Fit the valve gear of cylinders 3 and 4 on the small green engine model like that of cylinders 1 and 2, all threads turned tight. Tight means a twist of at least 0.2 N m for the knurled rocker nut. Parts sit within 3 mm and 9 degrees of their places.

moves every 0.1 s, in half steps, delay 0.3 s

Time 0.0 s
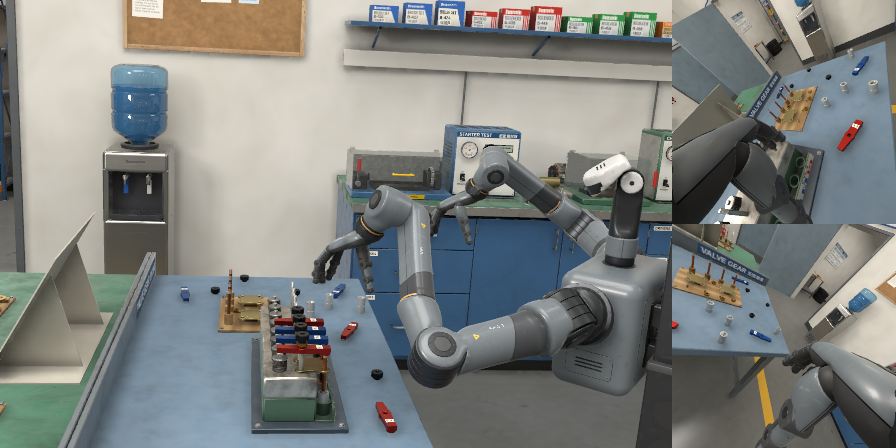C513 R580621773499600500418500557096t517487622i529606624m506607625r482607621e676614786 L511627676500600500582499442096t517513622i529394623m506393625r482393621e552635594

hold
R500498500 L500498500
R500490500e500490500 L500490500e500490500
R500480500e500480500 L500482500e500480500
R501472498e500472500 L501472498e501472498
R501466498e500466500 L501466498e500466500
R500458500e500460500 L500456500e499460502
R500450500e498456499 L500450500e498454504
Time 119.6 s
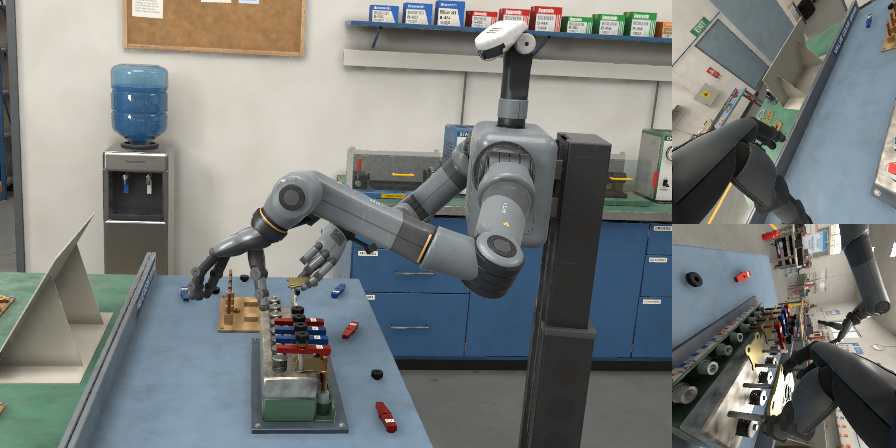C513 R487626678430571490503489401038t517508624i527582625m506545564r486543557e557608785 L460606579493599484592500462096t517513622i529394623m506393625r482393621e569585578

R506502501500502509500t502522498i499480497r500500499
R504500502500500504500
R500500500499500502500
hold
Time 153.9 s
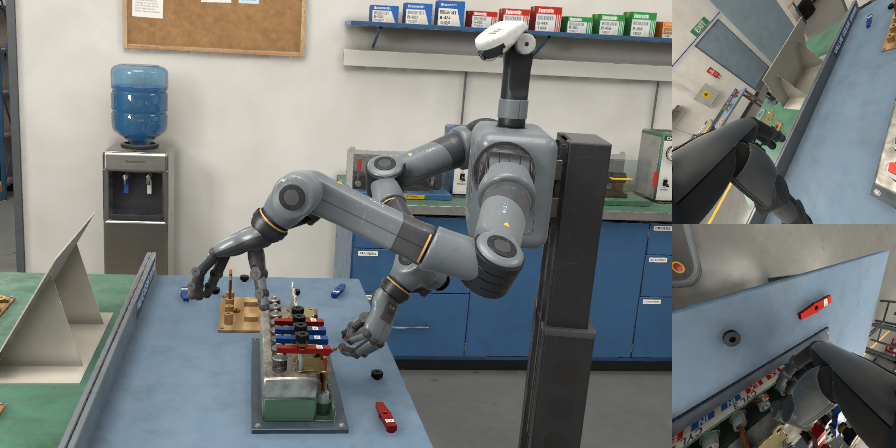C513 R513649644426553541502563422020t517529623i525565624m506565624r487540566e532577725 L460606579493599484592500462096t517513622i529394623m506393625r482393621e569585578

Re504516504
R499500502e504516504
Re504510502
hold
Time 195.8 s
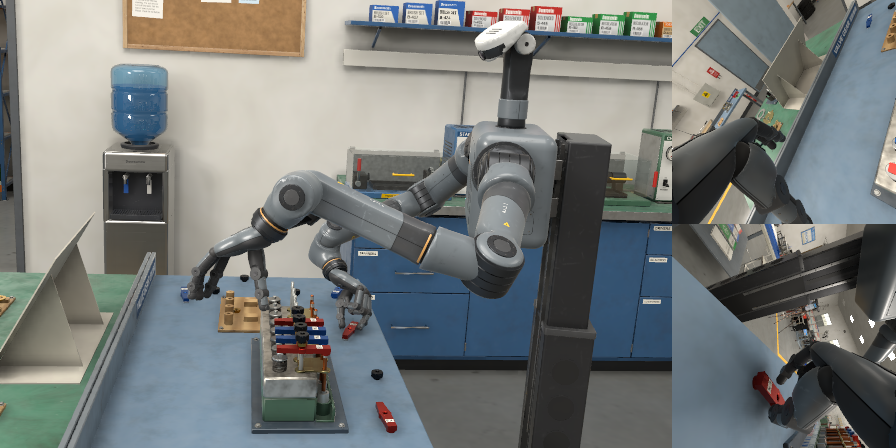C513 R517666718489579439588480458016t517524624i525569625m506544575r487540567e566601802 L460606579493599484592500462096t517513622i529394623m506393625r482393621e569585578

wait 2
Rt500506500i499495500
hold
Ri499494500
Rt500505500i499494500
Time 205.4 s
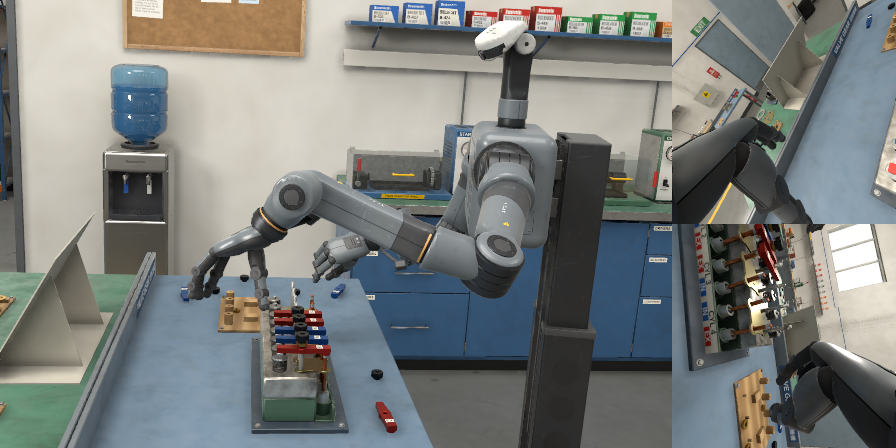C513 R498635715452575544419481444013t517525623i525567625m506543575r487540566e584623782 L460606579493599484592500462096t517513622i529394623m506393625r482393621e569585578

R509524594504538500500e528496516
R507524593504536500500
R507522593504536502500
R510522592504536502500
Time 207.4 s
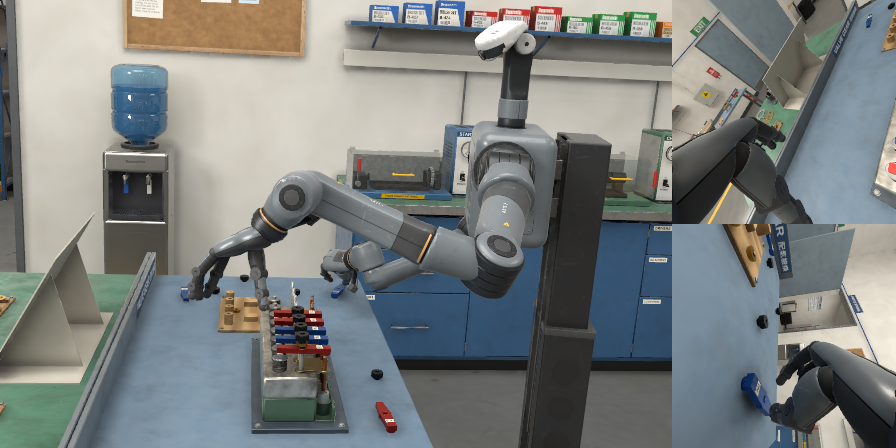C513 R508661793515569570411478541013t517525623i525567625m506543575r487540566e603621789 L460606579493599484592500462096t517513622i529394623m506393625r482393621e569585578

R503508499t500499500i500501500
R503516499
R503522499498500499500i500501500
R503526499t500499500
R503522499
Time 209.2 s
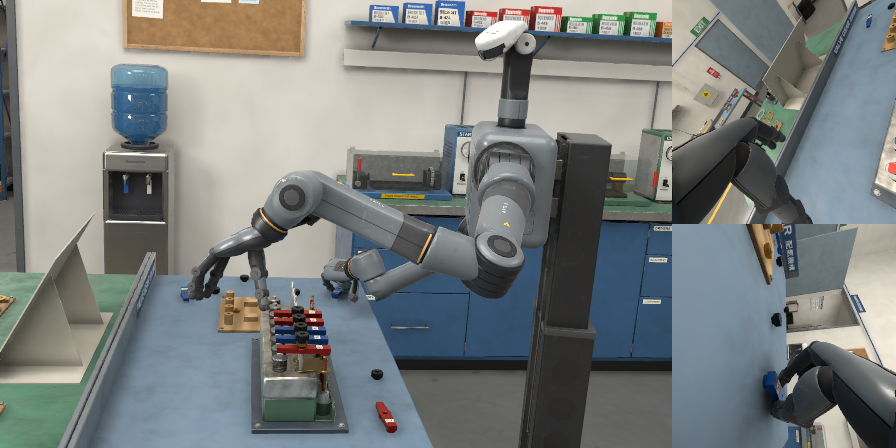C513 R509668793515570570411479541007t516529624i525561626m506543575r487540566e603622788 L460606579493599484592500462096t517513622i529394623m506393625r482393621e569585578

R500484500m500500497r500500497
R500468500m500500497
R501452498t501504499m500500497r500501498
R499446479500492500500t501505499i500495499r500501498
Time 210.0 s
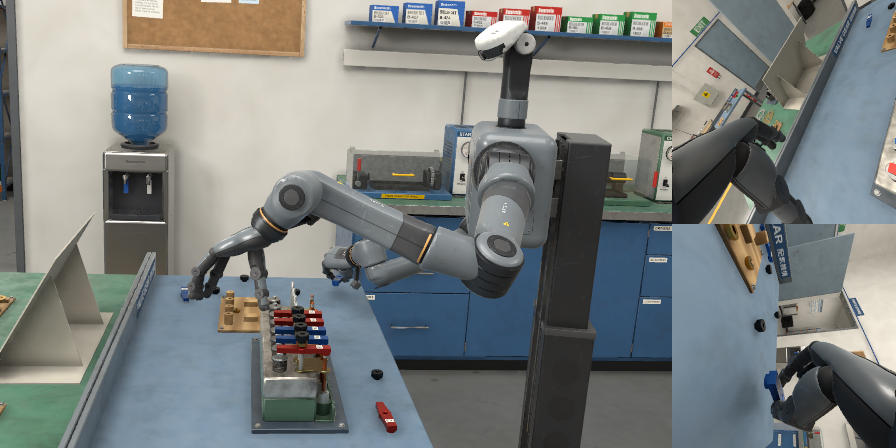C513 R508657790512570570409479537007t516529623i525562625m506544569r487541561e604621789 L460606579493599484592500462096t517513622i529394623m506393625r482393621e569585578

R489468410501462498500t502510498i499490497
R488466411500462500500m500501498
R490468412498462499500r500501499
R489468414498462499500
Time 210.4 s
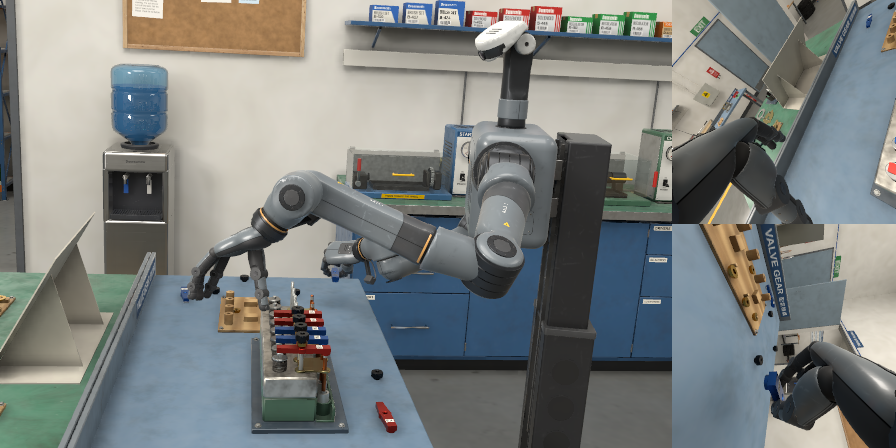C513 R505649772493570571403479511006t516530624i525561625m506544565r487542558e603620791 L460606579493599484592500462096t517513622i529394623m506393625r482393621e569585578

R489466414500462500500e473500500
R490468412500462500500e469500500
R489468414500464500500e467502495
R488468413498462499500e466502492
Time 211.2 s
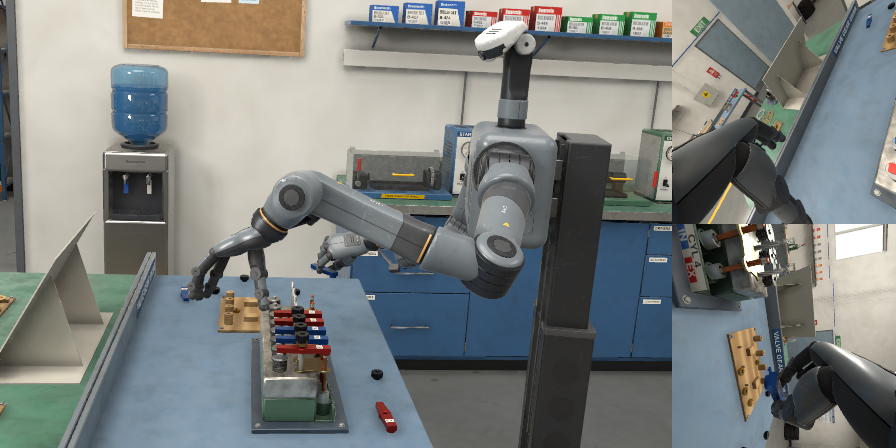C513 R499635733456570556412479457007t516530624i525561625m506545564r486543557e592621789 L460606579493599484592500462096t517513622i529394623m506393625r482393621e569585578

R487466415498462499500
R488468416498462499500
R487468415500462500500
R487466415500462500500e439484483
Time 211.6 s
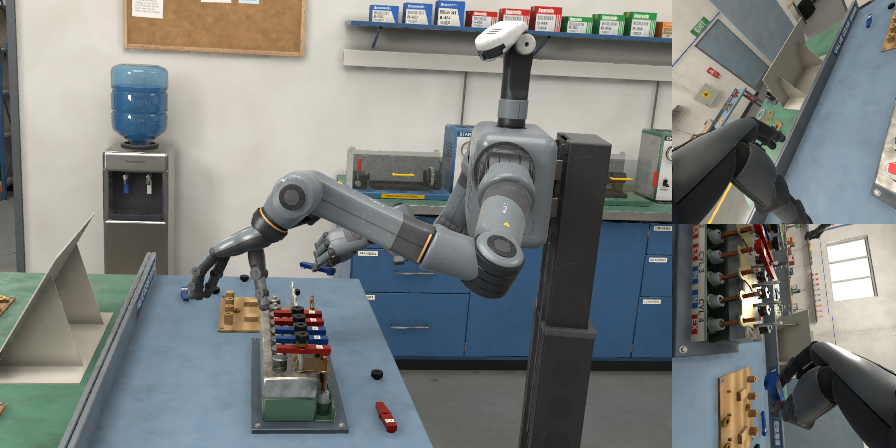C513 R495628713441570542428479434007t516530624i525561625m506545564r486543557e583621786 L460606579493599484592500462096t517513622i529394623m506393625r482393621e569585578

R487466415498462499500e439480483
R486468417498462499500e441478479
R486468417498462499500e439474478
R486466417497462501500
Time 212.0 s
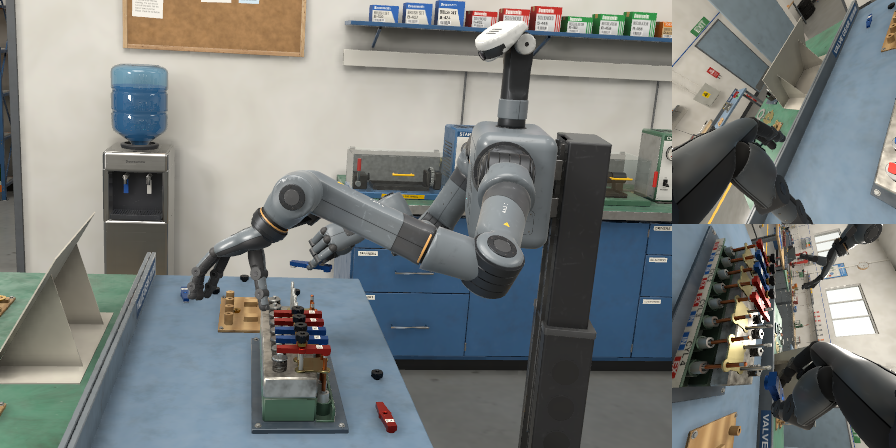C513 R492621694432570524450479416007t516530624i525561625m506545564r486543557e571619782 L460606579493599484592500462096t517513622i529394623m506393625r482393621e569585578

R485466419499464502500
R485472423500466500500
R487484433498466499500
R488506452498474499500
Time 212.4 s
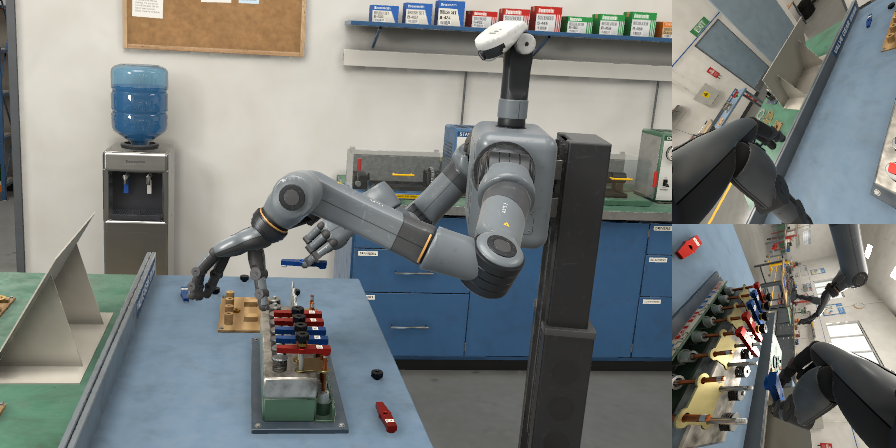C513 R489614675428569503475479405007t516530624i525561625m506545564r486543557e558613777 L460606579493599484592500462096t517513622i529394623m506393625r482393621e569585578

R492540476
R497558492t502508498i499492497m500500499
R501554498t502507498i499493498
R502540501t502504499i499496499m500500501r500499501
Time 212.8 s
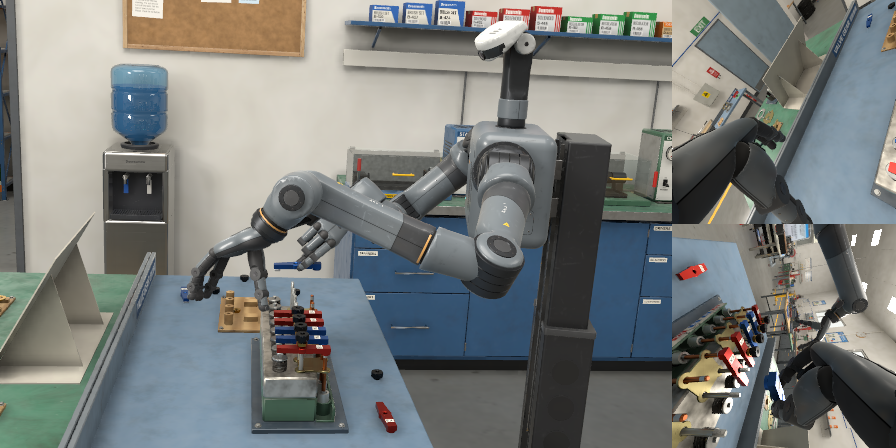C513 R486613661429570488495479402007t516530624i525561625m506545564r486543557e548607772 L460606579493599484592500462096t517513622i529394623m506393625r482393621e569585578

R502526501m500500503r500499502
R499514502m500499503
R499506502m500499503r500499502
hold
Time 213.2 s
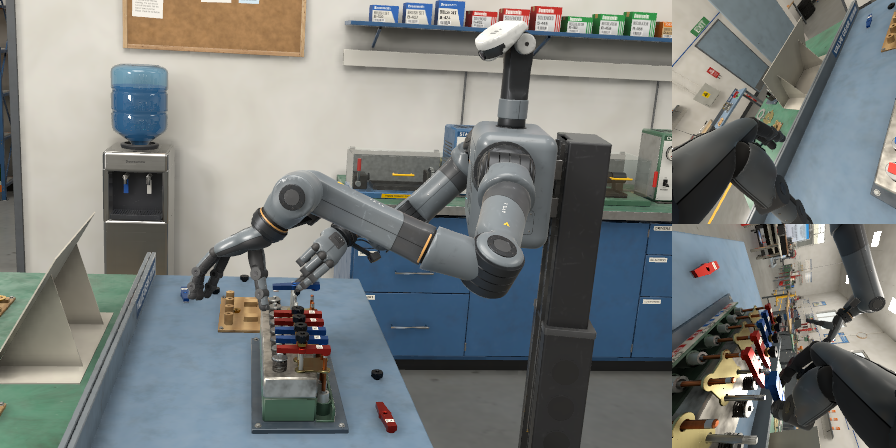C513 R486623660429570488495479402007t516529624i525561625m506545564r486543557e552611771 L460606579493599484592500462096t517513622i529394623m506393625r482393621e569585578

R500500500
hold
hold
R504502500500502504500
R507506499500504509500
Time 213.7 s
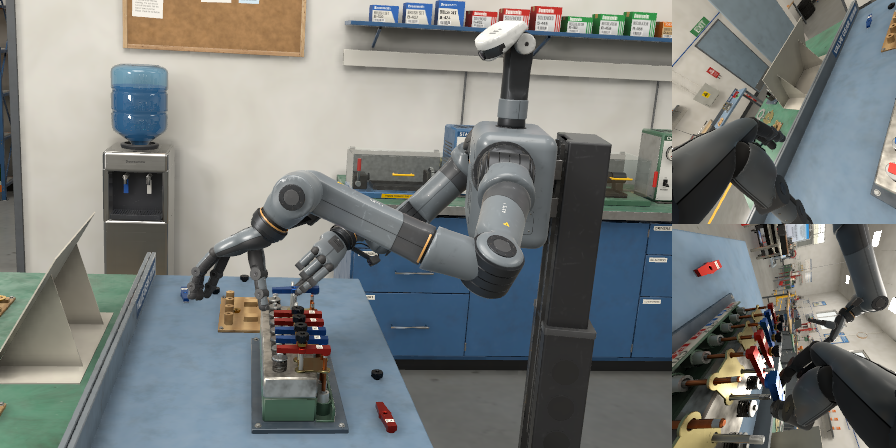C513 R486625660429570488495479402007t517529624i525562625m506544567r487541560e552611771 L460606579493599484592500462096t517513622i529394623m506393625r482393621e569585578

R507510499500504509500
R504512500500504504500
R502516501
R501522503
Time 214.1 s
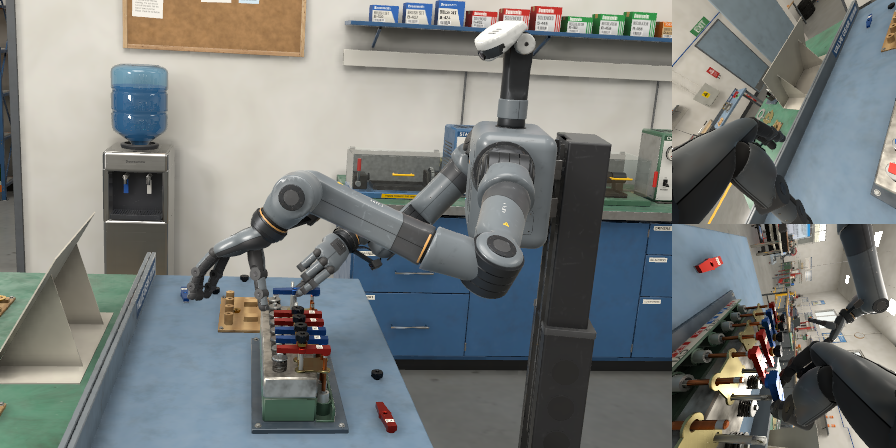C513 R486626660426567489494478403007t517529624i525562625m506544567r487541560e554613770 L460606579493599484592500462096t517513622i529394623m506393625r482393621e569585578

R499530502
R500536500500498500500
R502524501500494500500
R501508503500492500500
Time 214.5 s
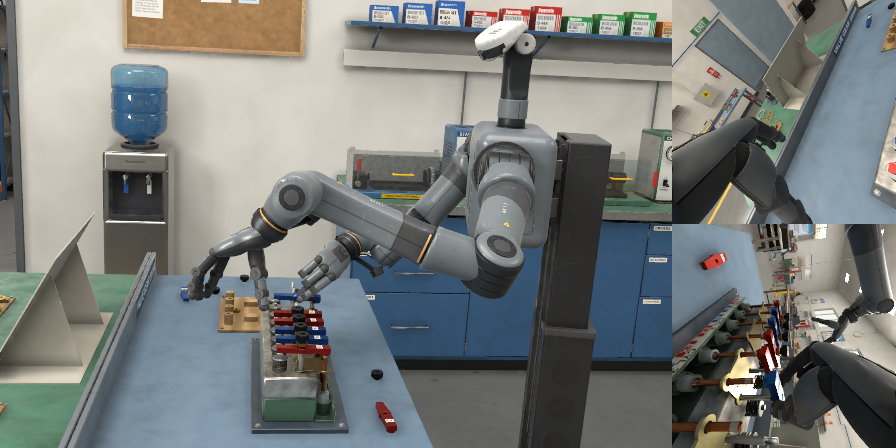C513 R487630660425566491493478403007t517529624i525562625m506544567r487541560e557615769 L460606579493599484592500462096t517513622i529394623m506393625r482393621e569585578

R499502502500494500500
hold
hold
R502498501
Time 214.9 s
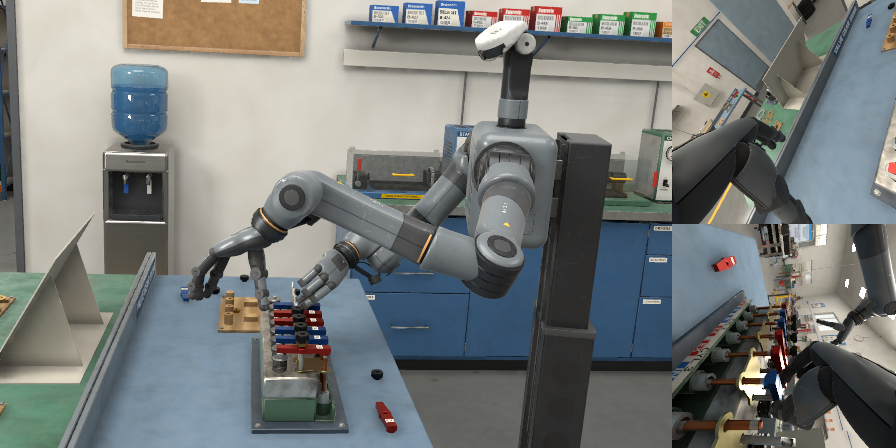C513 R487634661426566488497478402007t517529624i525562625m506544567r487541560e558616770 L460606579493599484592500462096t517513622i529394623m506393625r482393621e569585578

Rt500503499i500496499r500500501
Rt500501500i500499500r500500501
Rt500499500i500501500r500500499
Rt500499500i500501500r500500499
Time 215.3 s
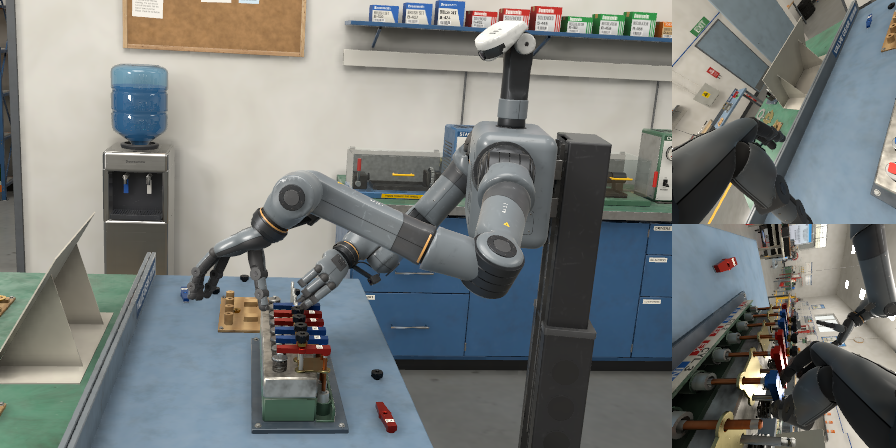C513 R487634660426566487498478402007t517529624i525562625m506544567r487541560e558615771 L460606579493599484592500462096t517513622i529394623m506393625r482393621e569585578

R500500500t500498500i500502500
Rt500498500i500503500
Rt500496500i500504500
Rt500499500i500504500m500500503r500499503
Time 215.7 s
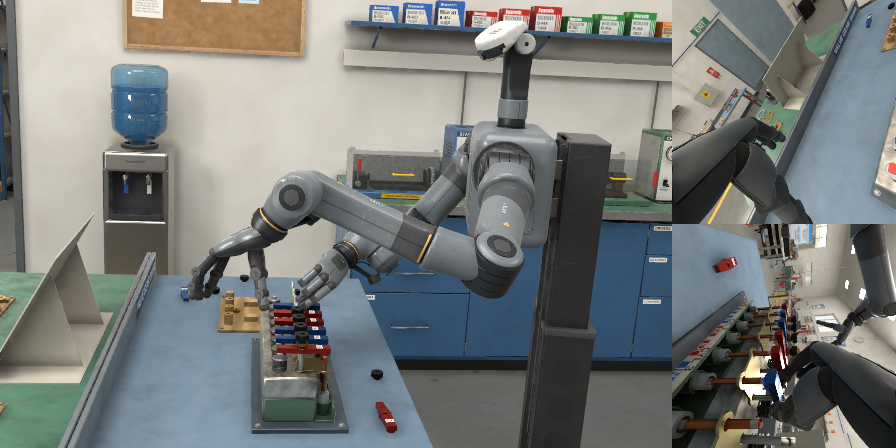C513 R487634661426566487498478402009t516528624i525563625m506544567r487541559e558615771 L460606579493599484592500462096t517513622i529394623m506393625r482393621e569585578

Ri500502500m500500505r500499505
Rm500500506r500499505
R500498500r500500504
R502492501r500500503
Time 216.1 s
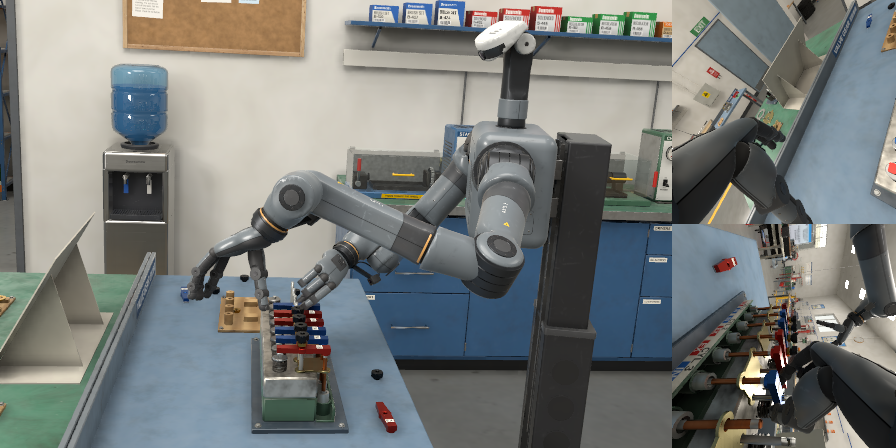C513 R487634661426566487498478402014t516525624i525567625m506544569r487541561e558615771 L460606579493599484592500462096t517513622i529394623m506393625r482393621e569585578

R504482500m500500501
R508468502m500500501
R511454501
R508448502
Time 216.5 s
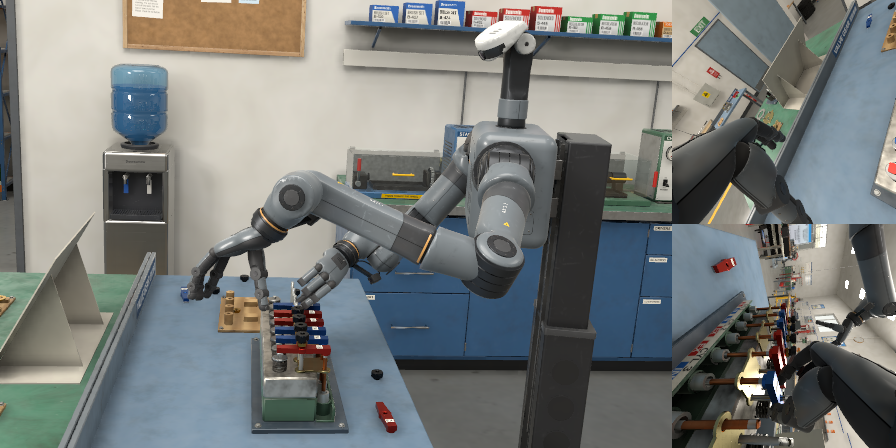C513 R487633661426566487498478402014t516525624i525567625m506544574r487540566e558615771 L460606579493599484592500462096t517513622i529394623m506393625r482393621e569585578

R504450502
R502460501
R500474500
R500486500
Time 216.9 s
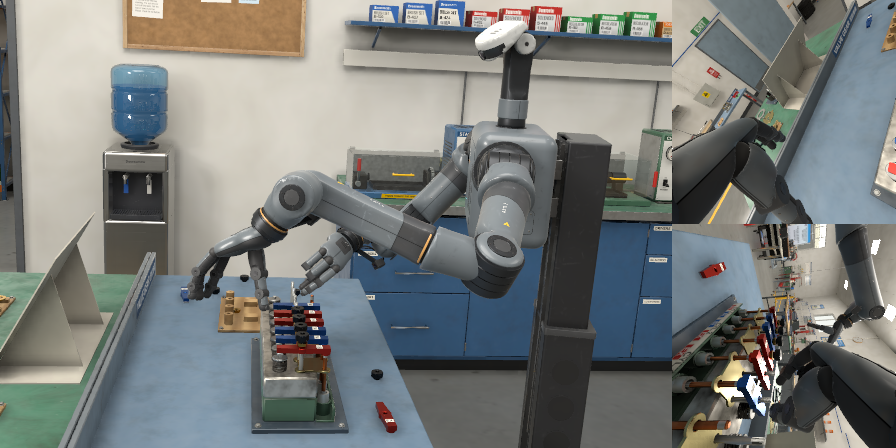C513 R489623661426566487498478402014t516526624i525567625m506544575r487540567e555613772 L460606579493599484592500462096t517513622i529394623m506393625r482393621e569585578

R500496500
hold
hold
hold
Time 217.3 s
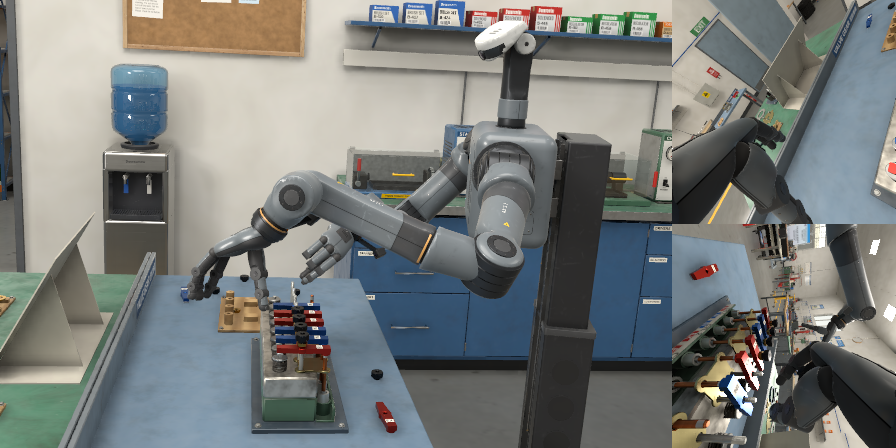C513 R489619661426566487498478402014t516526624i525567625m506544575r487540567e552611772 L460606579493599484592500462096t517513622i529394623m506393625r482393621e569585578

hold
R500502500e504490502 Le502494501
Re508484502 L500502500e504488502
Re512482499 Le505484503
Re513482500 Le505482503
Re514478498 Le506480505
Re517476497 Le506478505
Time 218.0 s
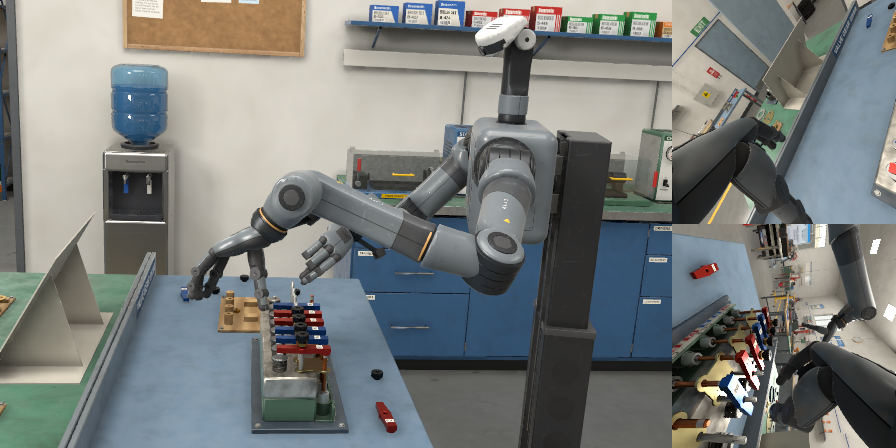C513 R489619661426566487498478402014t516526624i525567625m506544575r487540567e553609773 L460606579494599484592500462096t517513622i529394623m506393625r482393621e569583578

Re519476498 Le506476505
Re519474498 Le506476505
Re520472496 Le505474507
Re521472495 Le505472507
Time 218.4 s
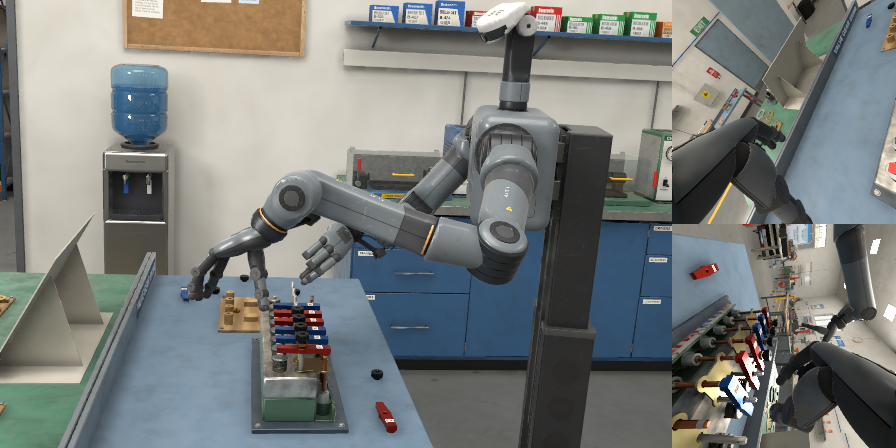C513 R489619661426566487498478402014t516526624i525567625m506544575r487540567e556604772 L460606579493599484592500462096t517513622i529394623m506393625r482393621e571579579

Re521472495 Le505472507
Re519472494 Le504472506
Re517474493 Le504474506
R502500501e516476495 Le504478506
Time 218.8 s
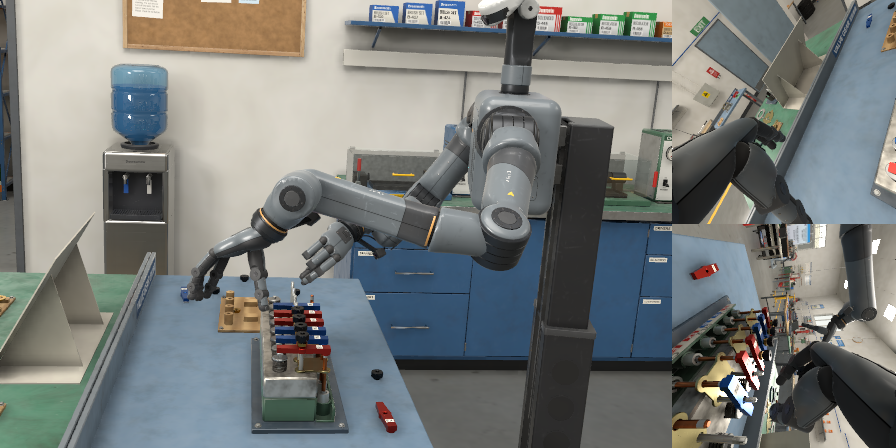C513 R489619661426566487498478402014t516526624i525567625m506544575r487540567e560598771 L460606579493599485592500462096t517513622i529394623m506393625r482393621e572573580

Re513478496 Le502480505
Re512482495 L500498500e502484505
Le500488504
hold
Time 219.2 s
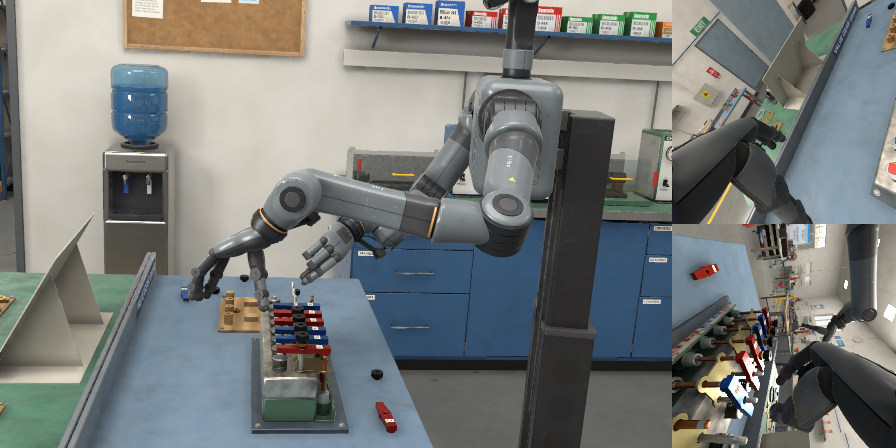C513 R489619661426566487498478402014t516526624i525567625m506544575r487540567e564593769 L460606579493599485592500462096t517513622i529394623m506393625r482393621e572568582

R500496500
hold
hold
R500500500
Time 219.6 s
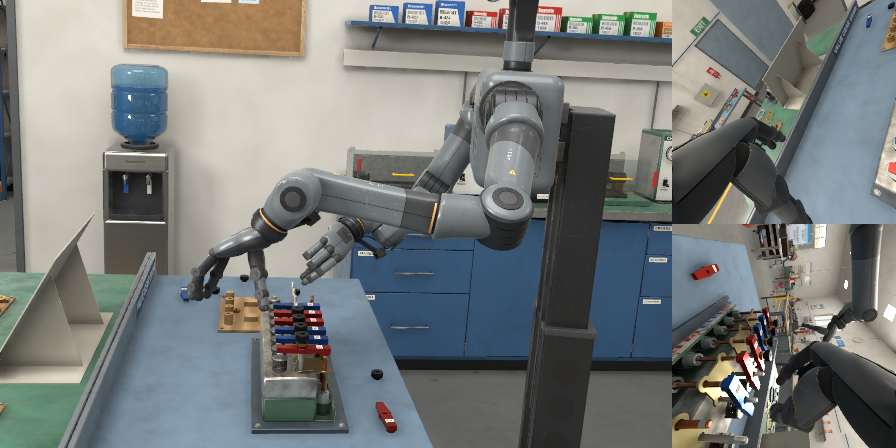C513 R489619661426566487498478402014t516526624i525567625m506544575r487540567e566590768 L460606579493599484592500462096t517513622i529394623m506393625r482393621e572565583

hold
hold
B501500503
B503500513
B506500527
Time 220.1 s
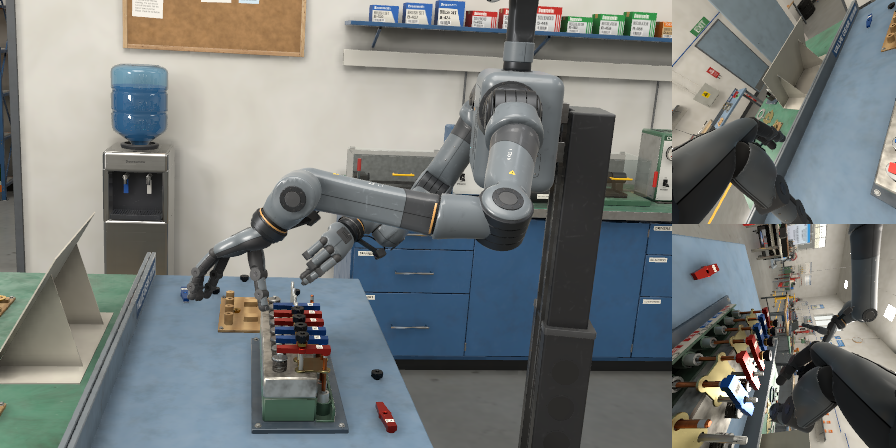C513 R489619661426566487498478402014t516526624i525567625m506544575r487540567e566590769 L460606579493599484592500462096t517513622i529394623m506393625r482393621e572565583

L501500498 B508500542
R500500496 B511501553
L503500495 B513501562
B515501568
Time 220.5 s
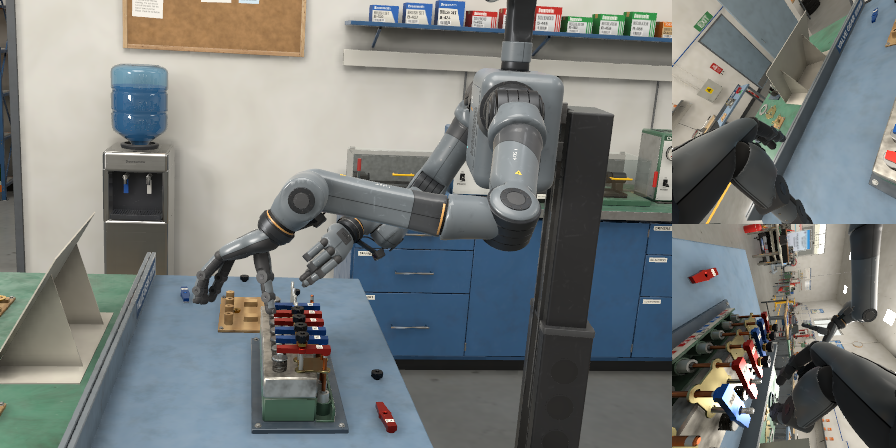C513 R489619655427566483503478402014t516526624i525567625m506544575r487540567e562590767 L464606572494599484594500467096t517513622i529394623m506393625r482393621e575565582

B516501572
B517501575
L500500500 B516501574
B515501571
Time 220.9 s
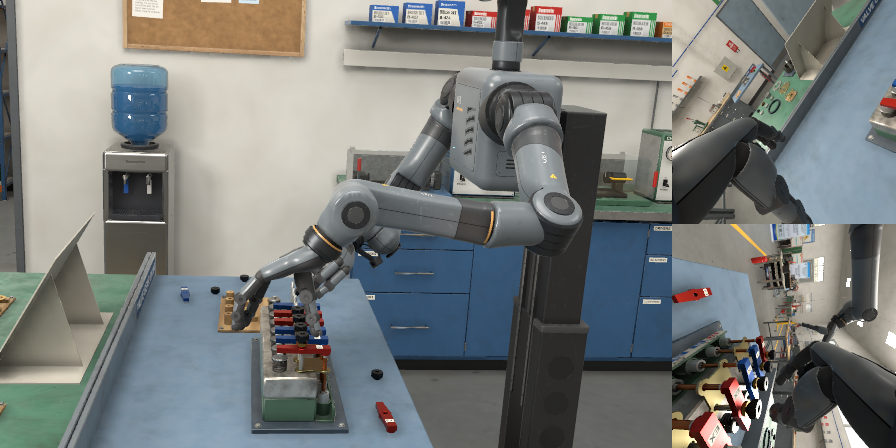C513 R493619632431566470521478405014t516526624i525567625m506544575r487540567e545590757 L485606546497599483599500485096t517513622i529394623m506393625r482393621e591565577

B514501564
B512501554
B510501544
L498498504 B507500531
